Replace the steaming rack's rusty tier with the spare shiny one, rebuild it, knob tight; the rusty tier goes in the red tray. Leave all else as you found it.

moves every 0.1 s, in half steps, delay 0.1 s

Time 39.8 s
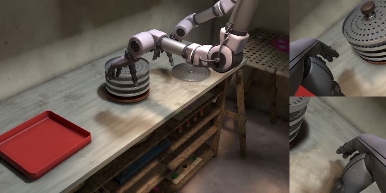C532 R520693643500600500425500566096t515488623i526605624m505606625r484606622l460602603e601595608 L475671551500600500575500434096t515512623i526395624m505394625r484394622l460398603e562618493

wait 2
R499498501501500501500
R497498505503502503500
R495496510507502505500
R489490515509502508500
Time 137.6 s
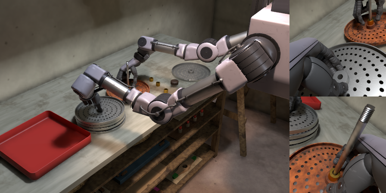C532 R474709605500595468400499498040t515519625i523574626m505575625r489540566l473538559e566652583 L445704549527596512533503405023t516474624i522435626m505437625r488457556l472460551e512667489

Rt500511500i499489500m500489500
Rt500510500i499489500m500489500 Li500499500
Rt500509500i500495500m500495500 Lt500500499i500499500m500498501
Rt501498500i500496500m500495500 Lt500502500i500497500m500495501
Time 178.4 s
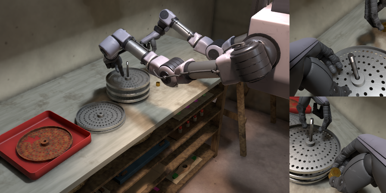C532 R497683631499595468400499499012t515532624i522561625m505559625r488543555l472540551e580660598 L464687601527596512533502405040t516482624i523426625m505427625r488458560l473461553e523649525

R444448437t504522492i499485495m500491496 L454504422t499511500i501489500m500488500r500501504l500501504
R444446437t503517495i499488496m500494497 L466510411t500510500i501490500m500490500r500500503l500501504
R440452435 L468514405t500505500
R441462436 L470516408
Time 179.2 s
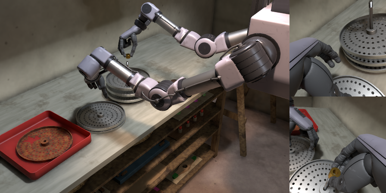C532 R475667606500595468400499498013t515532624i522561626m505559625r488543555l472540551e563647582 L448695564527596512533502405068t515495624i524412625m505412625r489460566l473462559e513661502

R500520500 L480548438
L484540450
L486530463
L490522475
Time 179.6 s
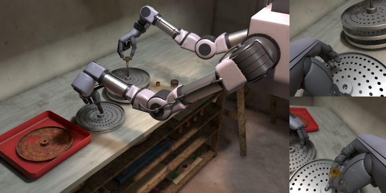C532 R474671605500595468400499498013t515532624i522561626m505559625r488543555l472540551e564648581 L444705551527595512533502405068t515495624i524412625m505412625r489460566l473462559e512665492

L496512488
hold
L500500500
hold
L500502500t500496500i500503500m500502500
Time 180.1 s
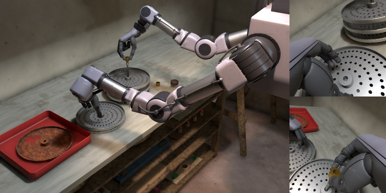C532 R474671605500595468400499498013t515532624i522561626m505559625r488543555l472540551e564648581 L444707548527595512533503405068t515495624i524412625m505412625r489460566l473462559e511666490

L505512504t500493500i499506500m500505500
R500502500 L509522509t500490500i499509500m500508500
R500506500 L509526509t500489500i499511500m500510500
R500510500 L504524505t500489500i499511500m500511500
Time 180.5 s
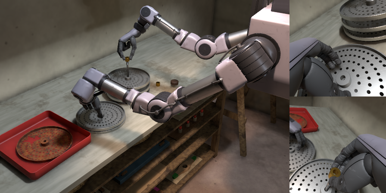C532 R474671605500595468400499498013t515532624i522561626m505559625r488543555l472540551e564648581 L445710549527595512532502405053t515487624i524419625m505418625r489460566l473462559e512666490

R499514498 L501516502t500490500i499511500m500512500
R500520500 Lt500491500i499511500m500512500
R502534499 Lt500491500i499511500m500511500
R502550499 Lt500501500i500504500m500506500
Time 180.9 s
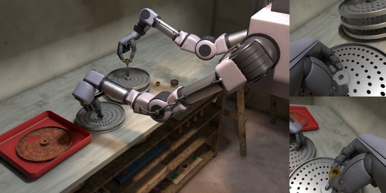C532 R474675605499595468400499498013t515532624i522561626m505559625r488543555l472540551e564649581 L445712550527596512532503405030t515477625i522433625m505430626r489460566l473462559e512666491

R502564499 L502508496t500492498i500501499m500503498r500500499l500500499
R500570500 Lt502481494i500505497m500507496r500500497l500500497
R502560499 Lt502473491i499509496m500511495
R500538500t503519493i499486495 Li499510497r500500497
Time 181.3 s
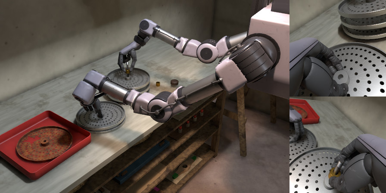C532 R474688605500595467400499498013t515532624i522561626m505559625r488543555l472540551e566652580 L445713550527596512532503405024t516473624i522434625m505434624r489460564l473462557e512666491

R500518500t503521492i499485494m500492496 Lt502476492i499515496m500509498r500500497l500500498
Rt502517494i499487495m500494497 Li499516496l500500498
R500500500 Lr500500497l500500498
Lr500499497l500499498
